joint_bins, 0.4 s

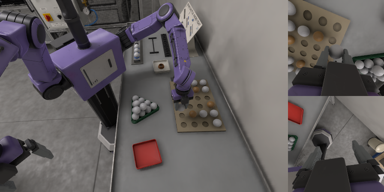R joints 166 -15 -45 96 52 -102 -13, 407 -421 1224, 0 0 -100, 0 -100 0, 94. L joints 127 28 46 92 -39 -75 29, 556 155 994, 10 -1 -100, -62 -78 -6, 41. Torso joints 753. Base. Camera 704 -244 1623, -44 41 -80, 74 67 -7

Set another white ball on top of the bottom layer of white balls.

128 128 128 128 128 129 128 255 148 138 139 190 123 128 122 84 129 128 128 128
